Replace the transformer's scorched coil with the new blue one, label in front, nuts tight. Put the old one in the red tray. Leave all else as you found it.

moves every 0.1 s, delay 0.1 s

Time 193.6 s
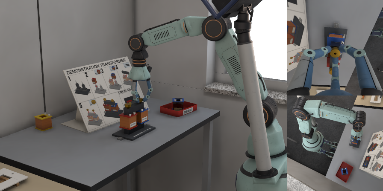C517 R496647733500600500544500410024t500480647i518509647m483510647e574564699

R500500499500559500500t500510496i486494494m510493495
R500500499500559500500m510493495
R499500500500559500500i487495494
R499500500500560500500i487496494
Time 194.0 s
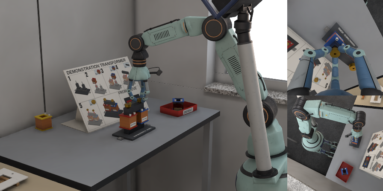C517 R496647732500600500458500409022t500481646i517508647m484510646e574564699

R499499500500559500500
R499499500500559500500
R499500500501559500500
R500500500501559500500
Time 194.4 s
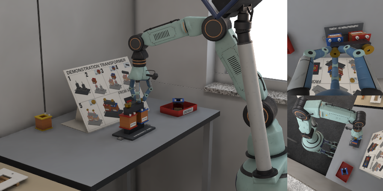C517 R496647732500600500403500477022t500481647i517508647m484509646e573564699

R500499500500559501500
R500500500500560501500
R500500500500560500500
R500500500500559500500
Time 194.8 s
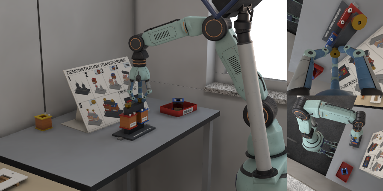C517 R496647732500600500429500570021t500482646i516509647m483510647e574564699

R500500501500559500500
R500499501500559500500
R500500500500559500500
R500500500501559500500
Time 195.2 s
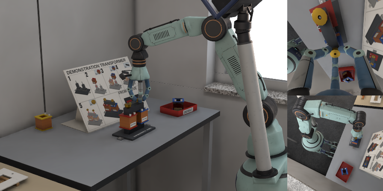C517 R496647732500600500498500600022t500482646i516509647m483510647e573564699

R500499500501560500500
R501500500500559500500
R501500500500559501500i487496495m511493494
R501499500501559500500
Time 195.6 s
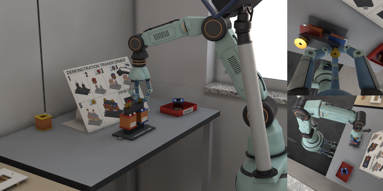C517 R496647733500600500577500563022t500482646i516509647m483510647e573564699

R501499500500557500500
R500500500500548500500
R500500499500535500500
R500500499500520500500
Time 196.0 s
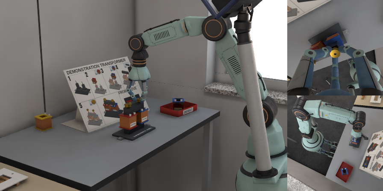C517 R496647733500600500600500492022t500482646i516509647m483510647e574564699

hold
hold
R500499499500497500500t500506498i490497496m508495496
R500499499500493500500t500502499i497499499m503498499
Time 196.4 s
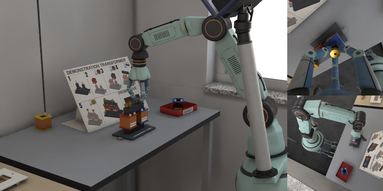C517 R496647733500600500598501481022t500482647i516509647m484510646e574564699

R500500499500483500500t500499500i501500500m499501500
R500500499500471500500t500497500i503501500m498502500
R500500500500457500500t500495500i504502500m496503500
R500500500500446500500t500493500i506504499m494503500
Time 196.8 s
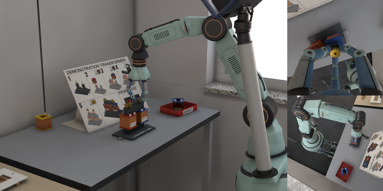C517 R496647732499600500599500515027t500479647i519510647m482511647e574564699

R500500500500443500500t500495500i504503499m496502500
R500500500500441500500t500498500
R500500500500441499500
R500500500500442499500
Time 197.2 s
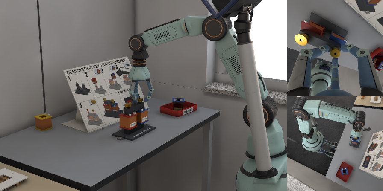C517 R496647732500600500543500590037t500473647i523513646m477513647e574564699

R500500500500442500500
R500500500499441500500
R500500500499441500500
R500500501500442500500
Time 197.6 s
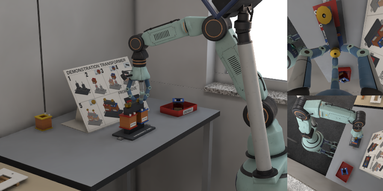C517 R496647732500600500468500595037t500474647i523513646m477513647e574564699

R500500500500441500500
R500500500500442500500
R500500500500442500500
R500500500500441500500
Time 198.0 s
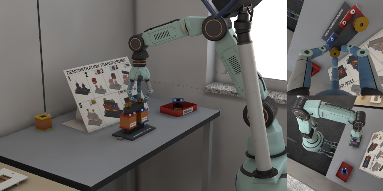C517 R496647733499600500406499535037t500474647i523513646m477513647e574564699

R500500500500441499500
R500500500500441499500
R500500500500442500500
R500500500500441500500
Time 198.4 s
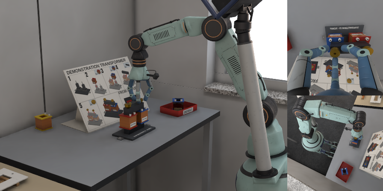C517 R496647732500600500414500449037t500474647i523513646m477513647e573564699

R500500500500442500500
R500500500500442500500
R500500500500442500500
R500500500500441500500
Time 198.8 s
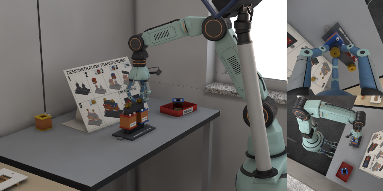C517 R496647733500600500486500401037t500474647i523513646m477513647e574564699

R500500500500442500500
R500500500500443500500
R500500500500453500500
R500500500500465500500
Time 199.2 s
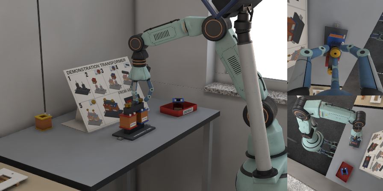C517 R496647733500600500566500424037t500474647i523513646m477513647e574564699

R500500500500481500500
hold
hold
Rt500506500i496498500m505497500
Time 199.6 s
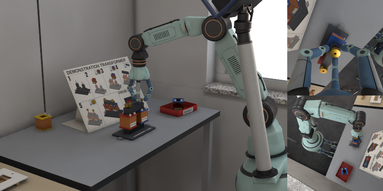C517 R496647733500600500582500442037t500474647i523513646m477513647e574564699

hold
Rt500506500i496498500
R500500500500503500500t500506500i496497500m505497500
R500500500500514500500t500506500i496497500m505497500
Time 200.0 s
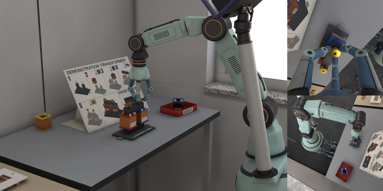C517 R496647733500600500581500442027t500480647i519511646m482511647e574564699

R501500500500527500500t500501499i496497500m502499500
R501500500500542500500t500504498i497499499m503498498
R501500500500553500500t500508497i493497497m507496496
R500500500500558500500t500512495i490496495m511493494
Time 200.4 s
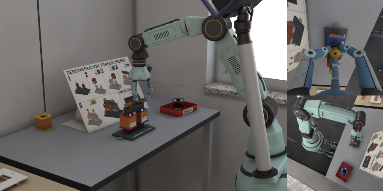C517 R496647733500600500534500406023t500481647i518509647m483510647e574564699

R500500499500560500500i489495494m512493494
R500500499500560500500
R500500499500559500500
R500500499500558500500
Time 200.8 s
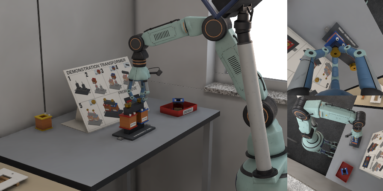C517 R496647733500600500457500410022t500482647i517509646m484509647e574564699

R500500499500560500500
R500500499500560500500
R499500499500559500500
R499500499500559501500
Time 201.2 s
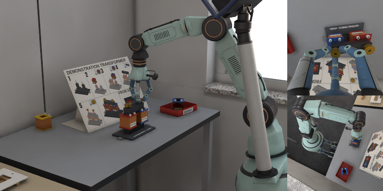C517 R496647733500600500403500477022t500482647i517509646m484509647e574564699

R499500499500559501500
R499500500500559500500
R499500500500559500500
R499499500500559501500
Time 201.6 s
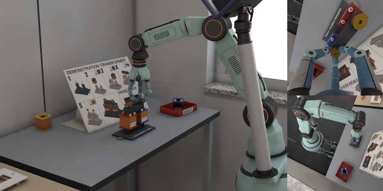C517 R496647732500600500421500561022t500482647i517509646m484509647e573564699

R499499500500560501500
R499500500500559500500m511492494
R499500501500559500500
R500500501501559500500
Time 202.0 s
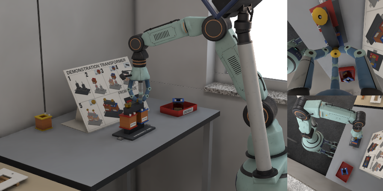C517 R496647732500600500499500600022t500482647i517510646m484509647e573564699

R500500501501559500500
R500500501501560500500
R500500501500559501500
R500500501500558501500
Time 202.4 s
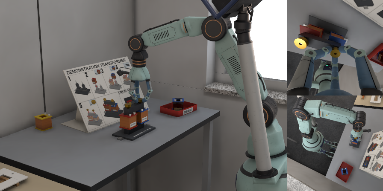C517 R496648732500600500577500564022t500482647i517510646m484509647e573564699

R501499501500558500500
R501500500500548499500
R501500500501535500500
R501499500501519500500
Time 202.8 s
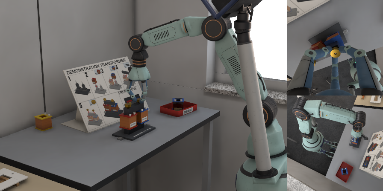C517 R496648732499600500599501487022t500482647i517510646m484509647e574564699

hold
hold
hold
R501500500500497500500t500505498i495497498m506497498
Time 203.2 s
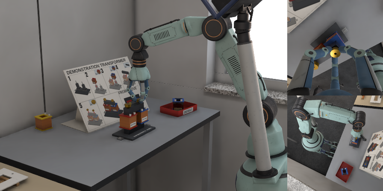C517 R496648732499600500598501481022t500482647i517510646m484509647e574564699

R501500500500493500500t500501500i499500500m501500500
R501499500500483499500t500498500i502501500m498501500
R500500500500470499500t500496500i504502500m497502500
R500500500500457500500t500493499i507503500m495505499
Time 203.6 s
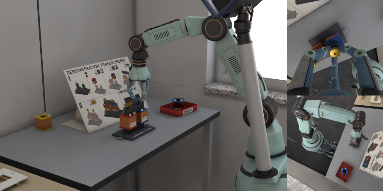C517 R496647732500600500600500499025t500479647i518511646m481509647e574564699

R500500500499447500500m495505499
R500500500499442500500i502501500m497503499
R500500500500442500500t500499500m499501500
R501500500500441500500
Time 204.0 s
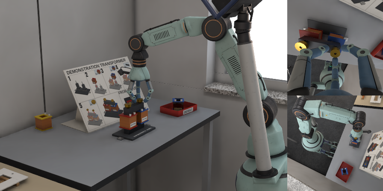C517 R496647732500600500571500571038t500473647i523513646m477513646e573564699

R500500500500441500500
R500500500500442500500
R500500500500442500500
R500500500500442500500
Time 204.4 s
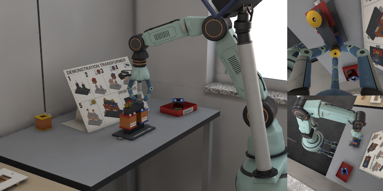C517 R496647732500600500490500599037t500473647i523513646m477513646e574564699

R500500500500441500500
R500500500500441499500
R500500500500442499500
R499500500500442500500
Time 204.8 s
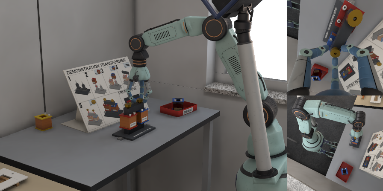C517 R496647732500600500416500555037t500473647i523513646m477513646e574564699

R500500500500441500500
R500500500500441500500
R500500500500442499500
R500500500500442499500
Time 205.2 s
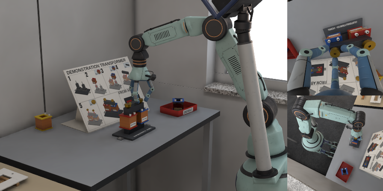C517 R496647732499600500405499470037t500473647i523513646m477513646e574564699

R500500500500441500500
R500500500500442500500
R500500500500442500500
R500500500500442500500
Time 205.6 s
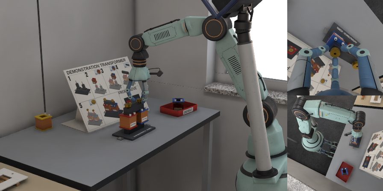C517 R496647732499600500463500407037t500473647i523513646m477513646e574564699

R500500500500442500500
R500500500500441499500
R500500500500444499500
R500500500500453500500
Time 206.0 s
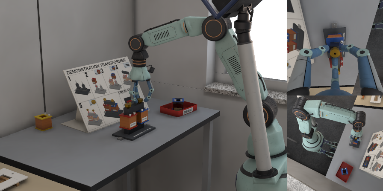C517 R496647733500600500549500413037t500473647i523513646m477513646e574564699

R500500500500465501500
R500500500500481500500
R500500500500494500500
R500500500500499500500
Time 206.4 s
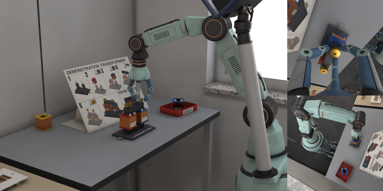C517 R496647733500600500581500441037t500473647i523513646m477513646e574564699

hold
Rt500505500i496498500m504498500
hold
Rt500505500i496498500
R500500500500501500500t500505500i496498500m504498500
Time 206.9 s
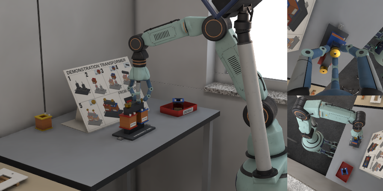C517 R496647733500600500581500441031t500477647i520512646m479512646e574564699

R500500500500503500500t500505500i496498500m504498500
R500500500500514500500t500505500i496498500
R500500500500527500500t500502500i499499500m500499500
R500500500500539500500t500509496i489494495m510493495
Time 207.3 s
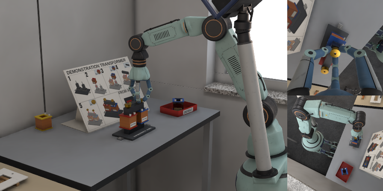C517 R496647733500600500575500434024t500481647i518510647m483511647e574564699

R500501500500548500500t500517491i480489488m519487488
R500501500500552500500t500522487i473485482m525484483
R500500500500552500500i475486483
R500499500500553500500
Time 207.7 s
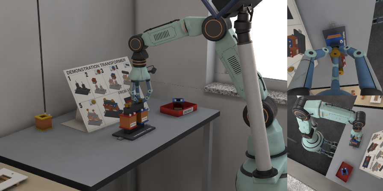C517 R496648733500600500517500401021t500482646i516510646m484510646e574564699

R500499500500553500500t500520489
R500499500500553500500m523484484
R500499500500552500500
R500499500500553500500
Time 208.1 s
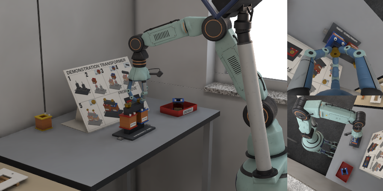C517 R496648733500600500441500419020t500483646i515510646m485511646e574564699

R500499500500553500500
R500499500500553500500
R500499500500552500500
R500499500501553500500
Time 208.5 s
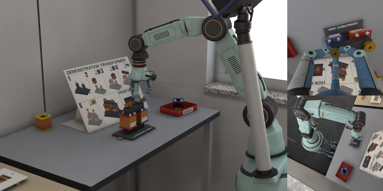C517 R496648733500600500401500486020t500483646i515510646m485510646e573564699

R500499500501553500500
R500499500500553501500
R500499500500553501500i476485484m522483485
R500499500500552500500
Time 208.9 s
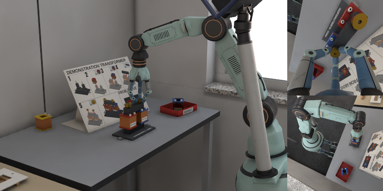C517 R496648733500600500421500561020t500482646i515510646m485510646e574564699

R500499500500552500500
R500499500500553500500
R500499500500552500500
R500499500500553500500
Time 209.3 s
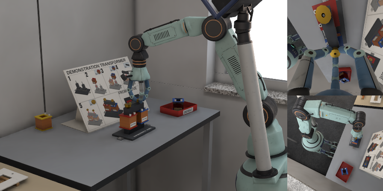C517 R496648733500600500488500599020t500482646i516509646m485510646e573564699

R500499500501552500500
R500499500501548500500m520481485
R499499501500544501500i473490483
R499499502500539501500i470492483m517482486
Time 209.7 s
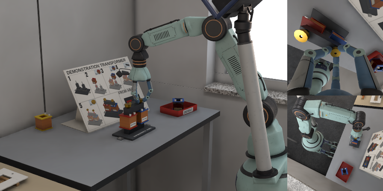C517 R496648732500600500567500575020t500482646i520504646m487510645e574564699

R500499501500534500500i470495483
R500499500501527500500i472499485m518478485
R501499500501521500500i471501485m516475484
R501499500500512500500i471503485m515472484
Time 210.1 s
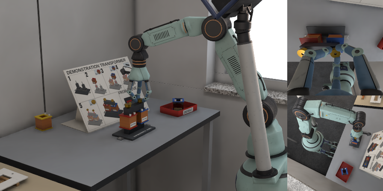C517 R496648732500600500592500540020t500483646i518500645m488515645e573564699

Ri470504485m514471484
Rt501520489i470505485
Rt501520489i469506486m513470484
Rt501515492i476503489m513477488
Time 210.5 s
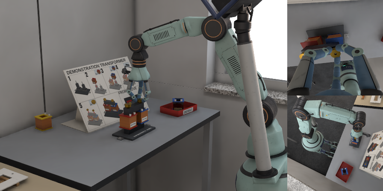C517 R496648732500600500595500531019t500483646i518500645m488514645e573564699

R501499500500496500500t500505498i493500497m505493497
R501499500500492500500t500499500i501500500m499501500
R501499500501490500500t500497500i503502500m497502500
R501498500501490500500t500495500i504503500m496502500
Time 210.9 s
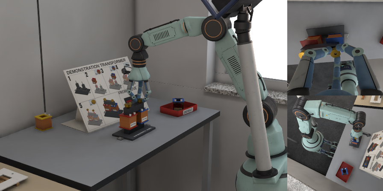C517 R496648732500600500592500538023t500481646i520500645m487515645e574564699

R501490500500494500500t500483500i515513501m483506501
R501480500500496501500t500471500i522521501m473510501
R503472499502488504500t500472500i522521501m473510501
R506467497504479506500t500483500i514514500m482506500
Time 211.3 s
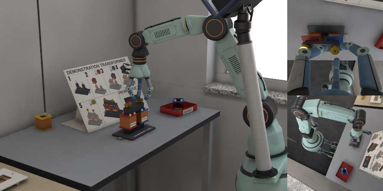C517 R496643733499600500589501547053t500464647i531511646m473520647e575563699

R512465494506474507500i507507500
R517467492507473507500
R521469490508473507500i501502500
R525472489508473507500
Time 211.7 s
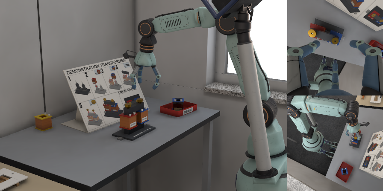C517 R501628731487599506566504575088t500448647i545525647m455526647e588557693

R527476489509473506500
R527478489510474505500
R526481489510477504500
R524484490509480504500
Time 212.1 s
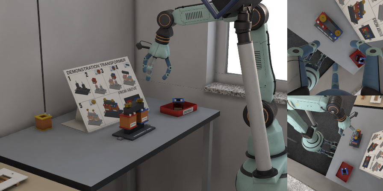C517 R512617726473596512530496595088t500448647i545526646m455526647e608552684

R519491493507484503500
R512499497506489501500
R504505499505492501500
R501508500503493501500
